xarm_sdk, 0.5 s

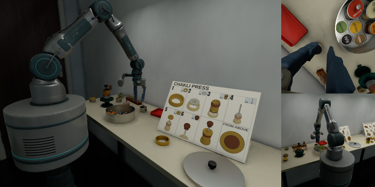R 228 -494 106, -1 1 -100, 34 94 1, 30. Base. Camera -799 -280 420, 94 -22 -25, -23 -97 1
arm.set_servo_cartesian([228.4, -494.1, 105.9, 179.6, -0.5, 159.9])
arm.set_gripper_position(288)
base.move(0.0, 0.0, 0.0)

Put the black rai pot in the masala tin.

arm.set_servo_cartesian([253.4, -535.2, 87.4, 179.9, -0.1, 159.9])
base.move(0.1, 0.0, 0.0)
